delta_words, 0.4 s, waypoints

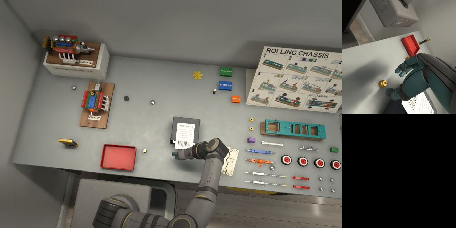R 56 1098 176, -2 99 17, -100 -1 -9, 39, tips 13 14 104, 18 65 105, 4 65 105. Base. Camera 1153, 0 95 31, 100 0 0

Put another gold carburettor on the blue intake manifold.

R down 19 away 1 tipaway 0 open 1t500501500i500499500m500499500 B500500500
